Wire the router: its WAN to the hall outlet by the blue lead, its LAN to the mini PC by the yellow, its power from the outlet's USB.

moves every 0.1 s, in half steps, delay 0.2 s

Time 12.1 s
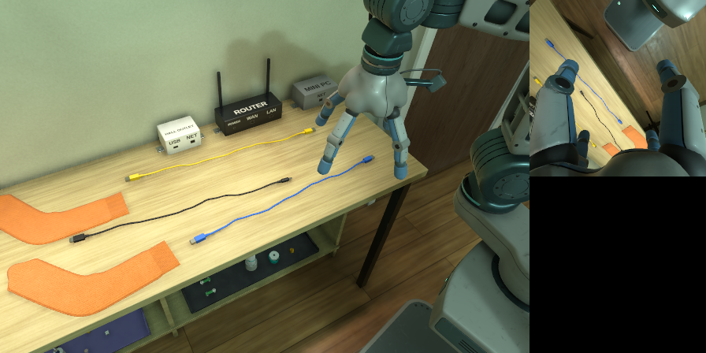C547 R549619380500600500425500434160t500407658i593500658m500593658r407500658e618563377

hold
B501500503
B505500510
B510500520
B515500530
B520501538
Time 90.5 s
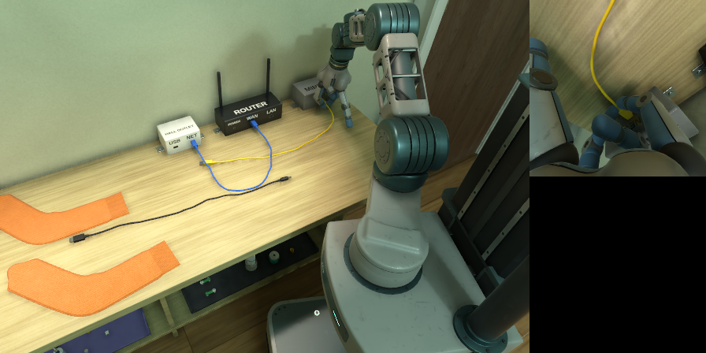C547 R560695516493599512452486587084t500374636i510500657m500477598r490500657e572595447

R500500497500500500500i494500498r506500498
R501500499i491500497r509500497
Ri488500495r512500495
Ri503500499r497500499
Ri510500500r490500500
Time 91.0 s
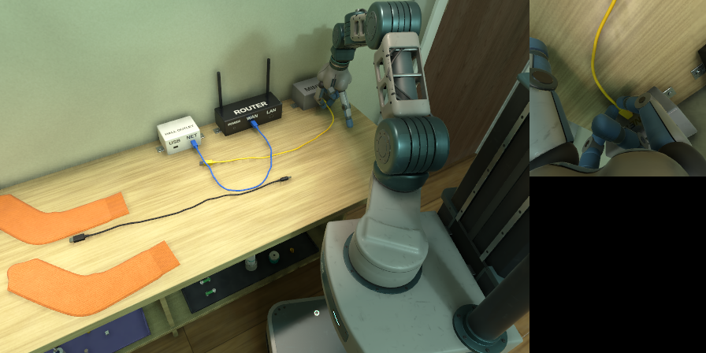C547 R560695516493599513452485586084t500374636i510500658m500477598r490500658e573594446

hold
Ri510500500r490500500
Ri507500500r493500500
R499500499i503500500r497500500
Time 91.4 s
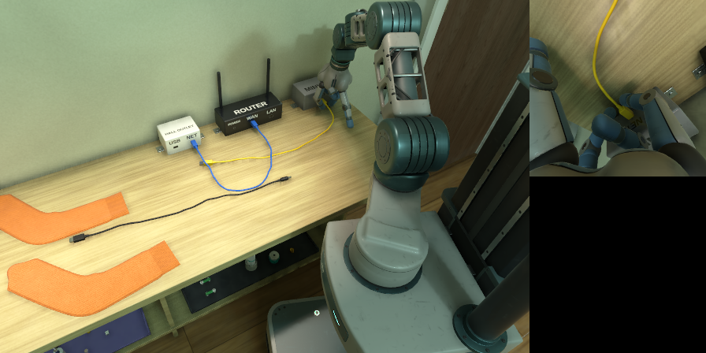C547 R560695516493599513452485586084t500374636i520500658m500477598r480500658e573594446

hold
Ri499500500
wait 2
R511508479496500498500
R524516458493500495500
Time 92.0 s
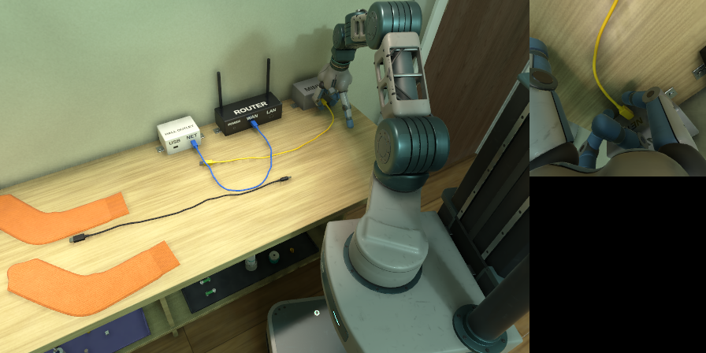C547 R560695516493599513452485586084t500374636i522500658m500477598r477500658e573594446

R533516441488500492500
R538512434484500491500
R544508432486500494500
R551502434492500497500e531474472
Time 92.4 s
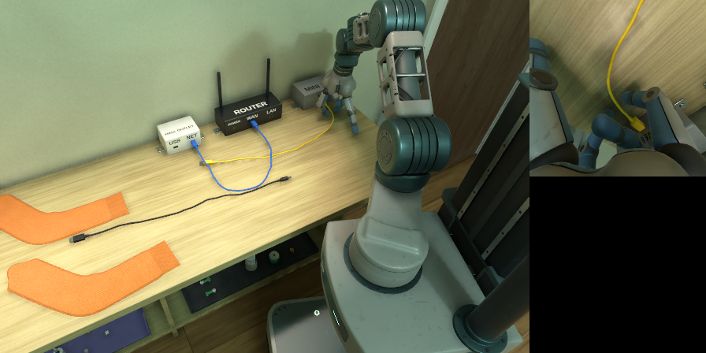C547 R565698508496600508451491587084t500374636i522500658m500477598r477500658e574591444

R554500434496500498500e537472467
R554500434497500497500e536472465
R552500435
R555500435497500500500
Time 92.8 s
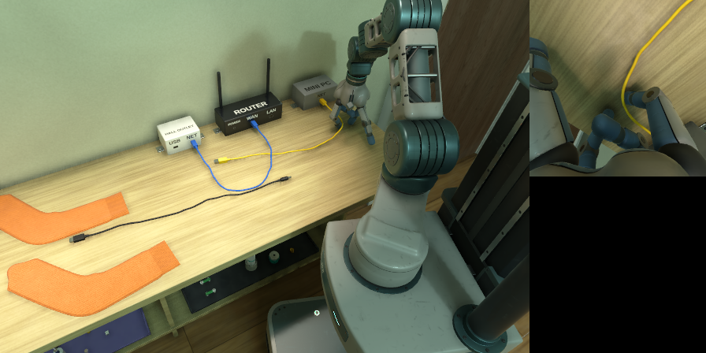C547 R576699492499600502451498587084t500374636i522500658m500477598r477500658e582584436

R556500437
R556500437
R500500500500500500500
Ri500500499
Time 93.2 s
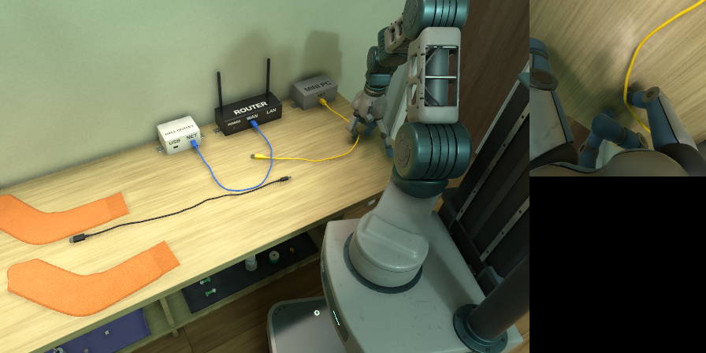C547 R588699478500600501451499587084t500374636i522500658m500477598r477500658e589579429

hold
hold
hold
R497496503
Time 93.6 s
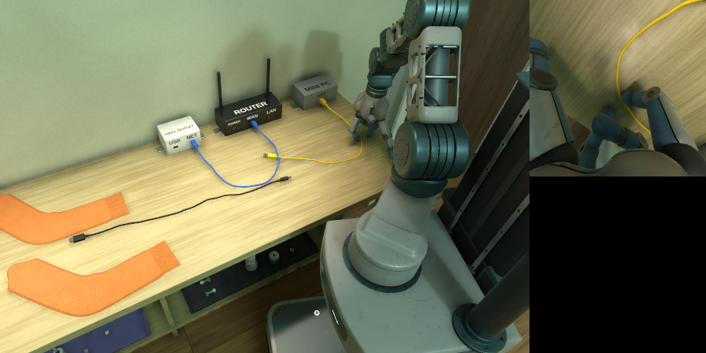C547 R586699480500600501451499587084t500374635i522500657m500477598r478500658e587580431

R493474498500502500500
R488448492500504500500
R466430482500510500500
R442428471500520500500
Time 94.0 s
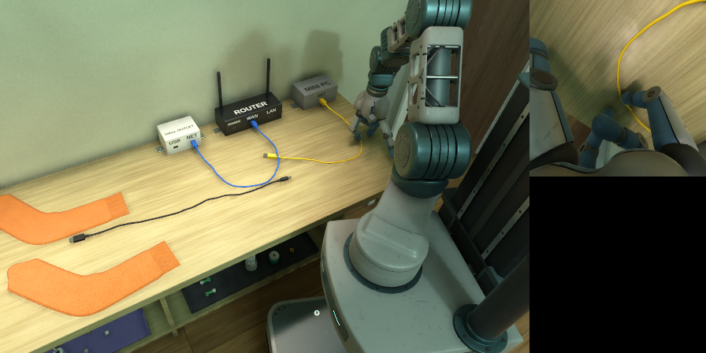C547 R586695479500600501452499588084t500374635i522500657m500477598r477500658e587577427

R419444460500528500500
R405464453497532500500
R400484450497532500500e457482466
R397496450499532501500e458488473
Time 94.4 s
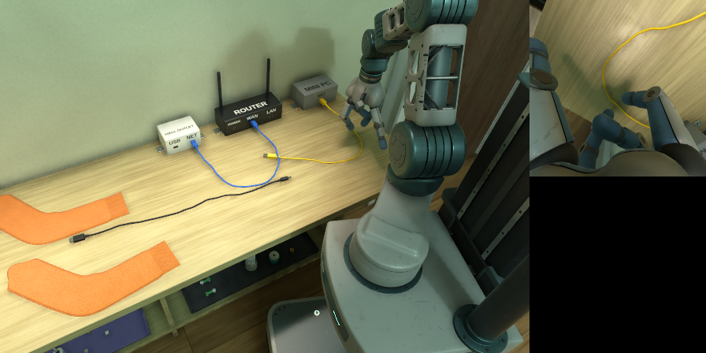C547 R572682473500600501467499594084t500374635i522500657m500477598r477500658e578569416

R398506449499534501500e453492483
R400516450499534501500e447496491
R408536456500530500500e444502507
R423550461500526500500
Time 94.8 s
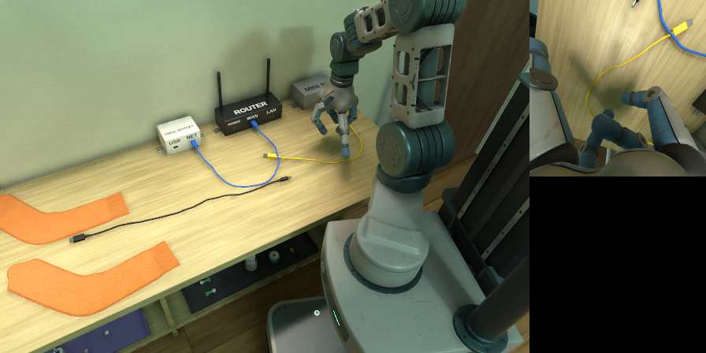C547 R550681462500600500491500600084t500374635i522500657m500477598r477500658e568567412

R451554474499516501500
R475548487499508501500
R495528497
hold
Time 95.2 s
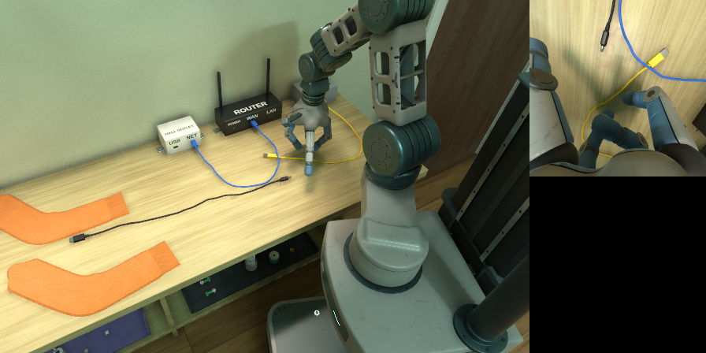C547 R536692455500600500507500600084t500374635i522500657m500477598r477500658e558570417

hold
hold
R500516500
R501530501500502500500
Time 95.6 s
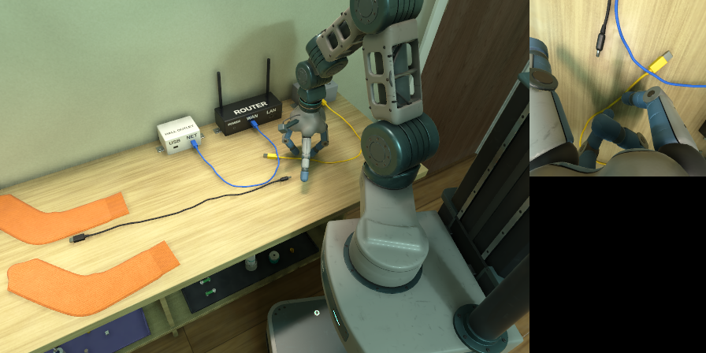C547 R536694455500600500508500600084t500374635i522500657m500477598r477500658e557570418

R501522501
R504506502
R526500499
R552502499
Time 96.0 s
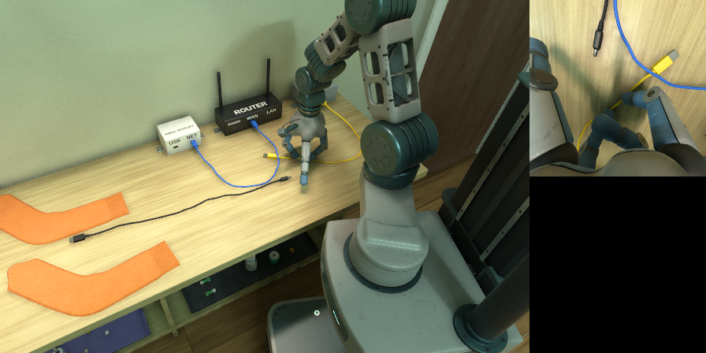C547 R536698455500600500509500600084t500374635i522500657m500477598r478500658e556572421

R571500499r499500500
R574500499
R567502500
R555498499
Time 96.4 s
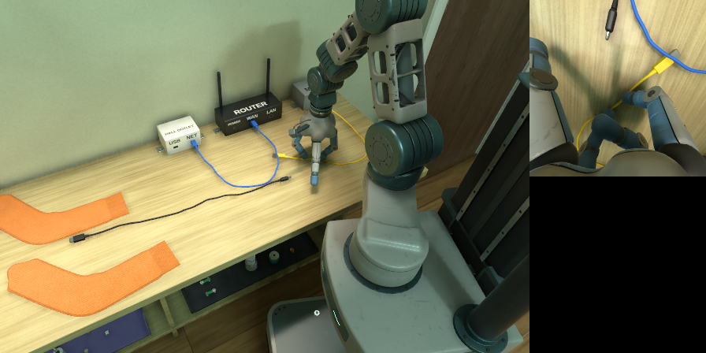C547 R548698455500600500509500600084t500374635i523500657m500477598r479500657e564571420

R534480499i499500500
R511464498
R500472500
R499490501
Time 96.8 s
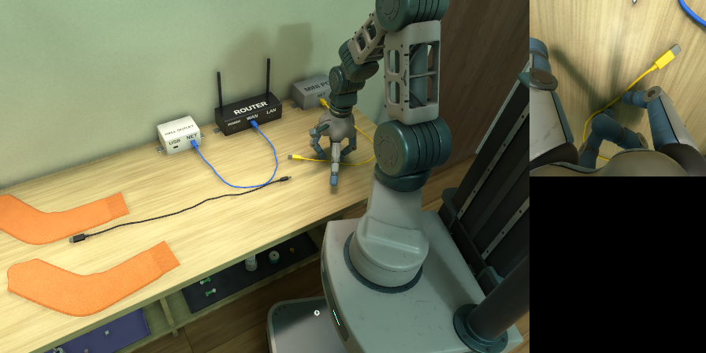C547 R557696455500600500509500600084t500374635i522500657m500477598r478500657e569570418

hold
hold
R492478499500488500500
R484458500500476500500
